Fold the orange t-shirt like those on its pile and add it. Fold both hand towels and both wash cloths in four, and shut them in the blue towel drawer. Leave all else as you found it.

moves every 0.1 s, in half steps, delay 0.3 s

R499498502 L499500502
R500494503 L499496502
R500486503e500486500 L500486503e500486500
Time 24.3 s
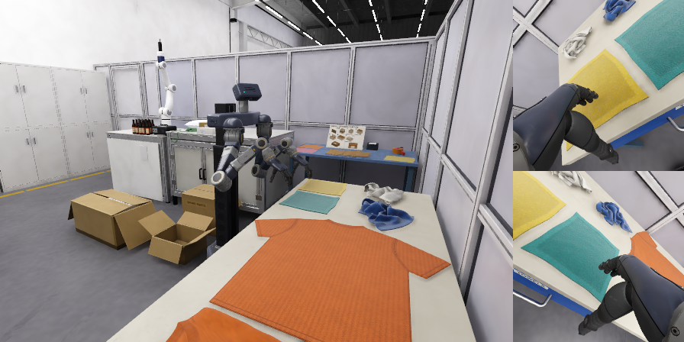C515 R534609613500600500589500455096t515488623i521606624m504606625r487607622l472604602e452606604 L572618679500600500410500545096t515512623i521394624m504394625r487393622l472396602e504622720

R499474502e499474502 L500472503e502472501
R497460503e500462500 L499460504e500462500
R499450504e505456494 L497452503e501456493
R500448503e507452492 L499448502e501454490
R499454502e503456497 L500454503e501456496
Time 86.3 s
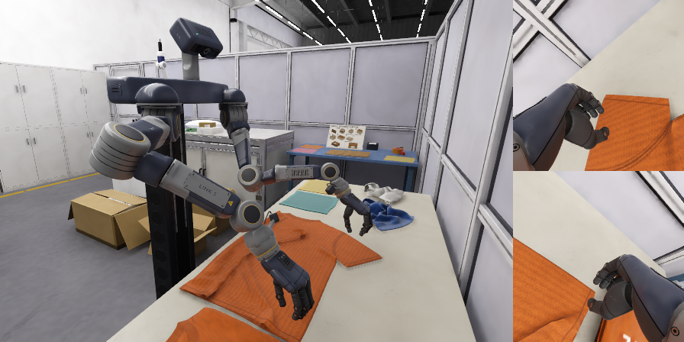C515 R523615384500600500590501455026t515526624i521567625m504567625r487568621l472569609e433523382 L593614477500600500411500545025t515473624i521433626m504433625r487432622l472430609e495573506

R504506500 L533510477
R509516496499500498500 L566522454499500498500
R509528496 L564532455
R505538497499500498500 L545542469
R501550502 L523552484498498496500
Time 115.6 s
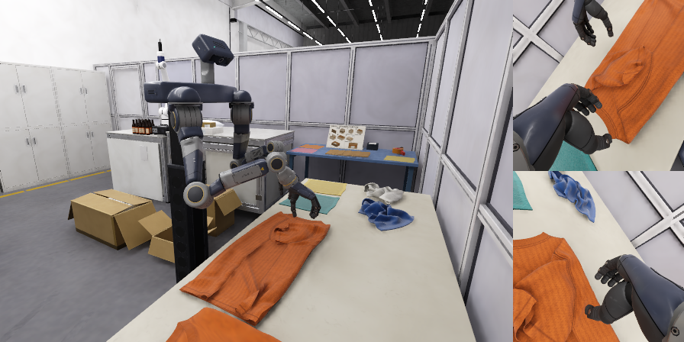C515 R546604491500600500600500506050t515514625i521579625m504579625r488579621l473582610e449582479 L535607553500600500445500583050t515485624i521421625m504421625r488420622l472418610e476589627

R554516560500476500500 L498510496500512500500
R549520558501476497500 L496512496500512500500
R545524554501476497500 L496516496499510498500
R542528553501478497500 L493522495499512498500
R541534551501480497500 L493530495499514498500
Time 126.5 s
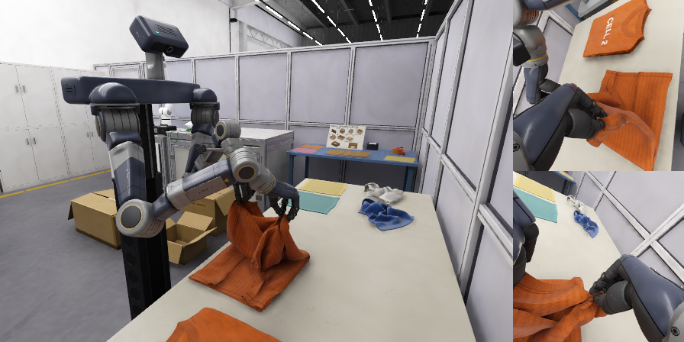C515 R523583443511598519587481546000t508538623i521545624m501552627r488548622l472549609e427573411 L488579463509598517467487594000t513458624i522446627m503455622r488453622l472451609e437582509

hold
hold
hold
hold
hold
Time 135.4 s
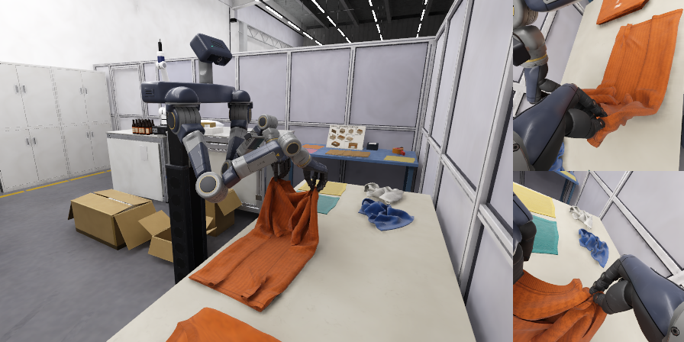C515 R557580502509598516588484546000t509539623i521545624m505553628r488548622l472549609e463570468 L522577523508599514469489594000t513457624i523446627m503455623r488453622l472451609e471581566

hold
hold
R512514523496500502500 L512516525496500502500
R525530546493500504500 L529532550493500504500
R532538556491500504500 L537540560491500504500
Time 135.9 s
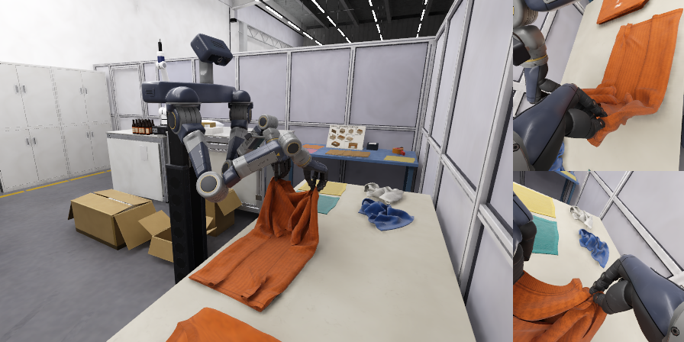C515 R557580503509598516588484546000t509539623i521545624m505553628r488548622l472549609e464570468 L522577523508599514469489594000t513457624i523446627m503455623r488453622l472451609e471581566

R531540554491500504500 L533542557491500504500
R527540549492500502500 L531544554491498504500
R524540544492500502500 L527546549493498504500
R523542542493500504500 L526548547493500504500
R522544540495500503500 L525550546493500504500
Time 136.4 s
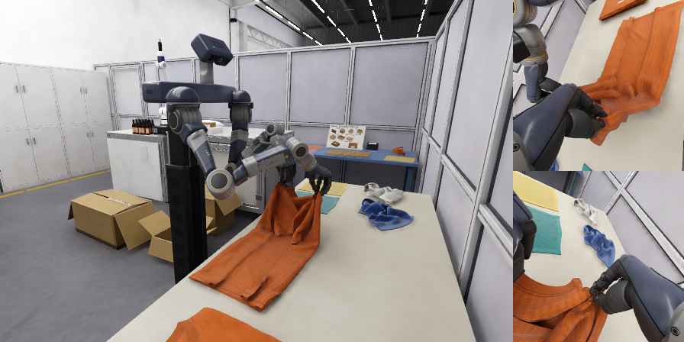C515 R565591515506599509588491547000t509539623i521545624m505553628r488548622l472549609e471569474 L531587537504600507469495595000t513457624i523446627m503455623r488453622l472451609e474588581

R520548539494500501500 L524552544
R519548538 L523554542496500502500
R518550536496500502500 L520558539496500502500
R517552534496500502500 L519560538496500500500
R516552532496500500500e521494523 L518562536496500500500e503494586
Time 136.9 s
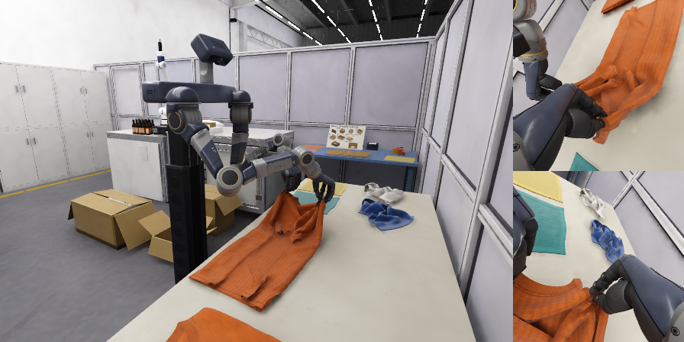C515 R571603526503600504588496547000t509539623i521545624m505553628r488548622l472549609e477569481 L538602549501600502469499595000t513457624i523446627m503455623r488453622l472451609e474592600

R514550529 L515558535496500502500e502490571
R508530516 L508536521e501494538
R500510504500500500500 Le498498510
hold
R497496499
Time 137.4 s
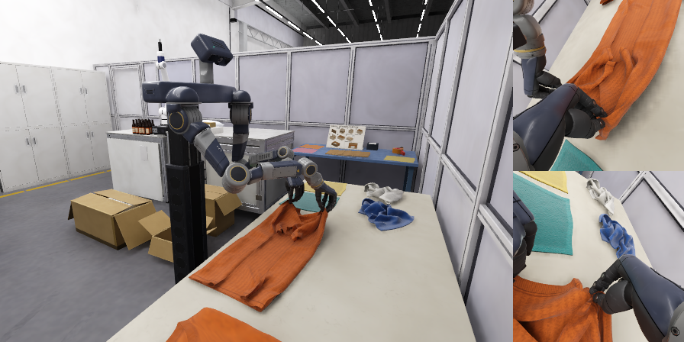C515 R576616533502600501588498547000t509539623i521545624m505553628r488548622l472549609e482568487 L543617558500600499469501595000t513457624i523446627m503455623r488453622l472451609e474590620

hold
hold
L497498499
R497496499 L496498497
R497496499 L495498498
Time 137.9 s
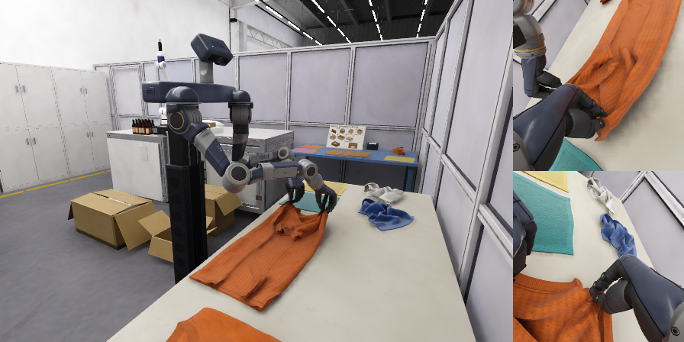C515 R576617533501600501588498547000t509539623i521545624m505553628r488548622l472549609e482568487 L543617557500600499469501595000t513457624i523446627m503455623r488453622l472451609e474590620

hold
hold
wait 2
R499510503 L499510503
R500520504 L499520507
R501526506 L500526509
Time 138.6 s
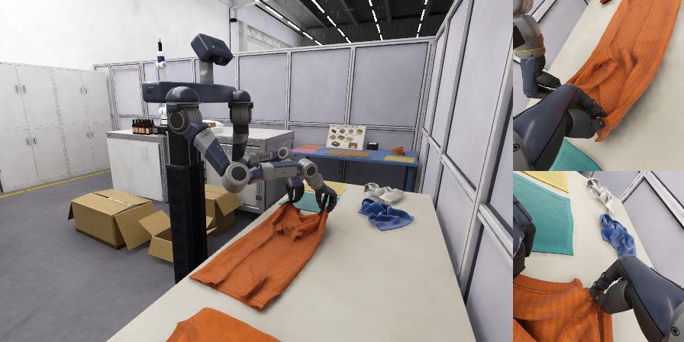C515 R576616533502600501588498547000t509539623i521545624m505553628r488548622l472549609e482568487 L542616557500600499469501595000t513457624i523446627m503455623r488453622l472451609e474590620

R503526505 L499526507
R501524506 L499526507
R500524504 L499526507
R499526503 L498524505
R499526503 L500526504
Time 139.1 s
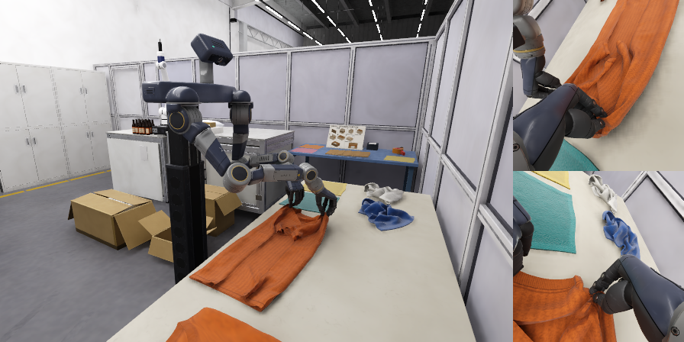C515 R577622534501600501588498547000t509539623i521545624m505553628r488548622l472549609e482568490 L543622559500600499469501595000t513457624i523446627m503455623r488453622l472451609e474589625

R500524504 L499526503
R499524503 L499524503
R498516501 L499514503
hold
hold
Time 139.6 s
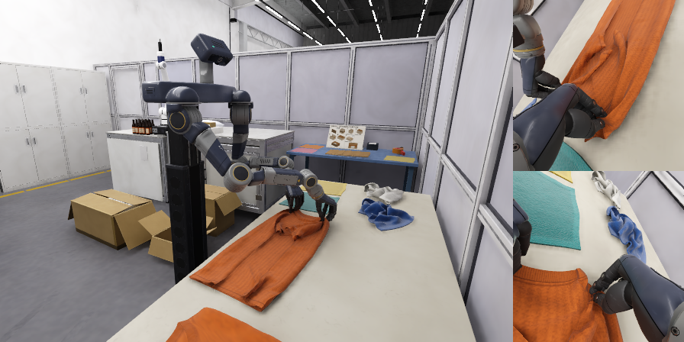C515 R577629535502600501588498547000t509539623i521545624m505553628r488548622l472549609e483569492 L543630560500600499469501595000t513457624i523446627m503455623r488453622l472451609e473588627

hold
hold
R498506501t510530485i498486493m500487493r499502500l499503501 L497504504t506469484i496522490m501503499r499497500l499497501
R502506504t507509496i500505500m499504498r499511501l497513502 L496504506t503493496i498501499m500489502r498485502l497486503
R504506504t506483501i501527502m499523500r498530502l498525502 L497504508t502520501i499482500m499472504r498467502l498474502
R504504503t506472502i500531502m499529500r499527500l501530499 L496506511t502531501i498476499m500471502r499470500l501473500
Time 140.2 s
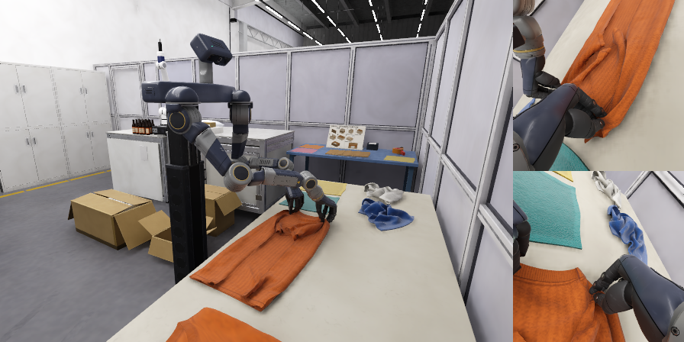C515 R577630536502600501588498547000t509539623i521545624m505553628r488548622l472549609e483569493 L543630560500600498469502595000t513457624i523446627m503455623r488453622l472451609e473588627

R504502503t506468501i499529500m500524497r501517499l502520499 L496506511t502535501i498476498m501475501r501481498
R502502504t504474500i499517499m500510497r502509498l502511498 L496504509t501524499i498477497m502486499r502493498l502491498
R501504502t503482498i500507499m500501498l501504499 L496504506t501516498i498483497l501495499
R503504501t502488499i500502500 L496502504t500502500i499488498l501496499
R503502501t501494500 L496500504t499495501i500494499
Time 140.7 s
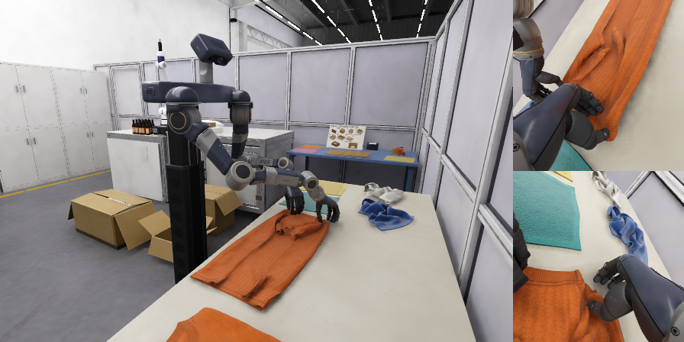C515 R579630537502600501588498548050t515515624i521578625m504582626r486577623l472581610e485567494 L543630562500600498469502595048t515486625i521424625m504422626r486420622l472420610e473587630

R501502502t500498501 L496500506i501498500
R501502502t500501501i500499500 L495500507i501502501
R503502501t499503501 L495500507i501504502m499501500
R503502501t499505500 L496500504i501505502
R504502503t499507500 L496500504i500505501m499502500
